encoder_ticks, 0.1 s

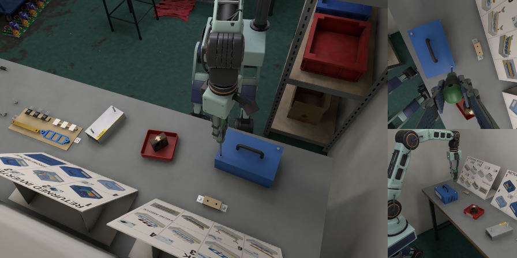R joints -5 28 -2 73 1 79 111, 579 35 245, 1 0 -100, 95 -31 1, 30. Torso joints 280. Base. Camera 976 63 875, -52 -14 -84, -18 98 -5
1994,2366,2026,2877,2061,2945,3308,30,280,0,0,2048

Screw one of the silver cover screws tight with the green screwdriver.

1961,2368,1976,2883,2085,2941,3544,0,280,0,0,2048
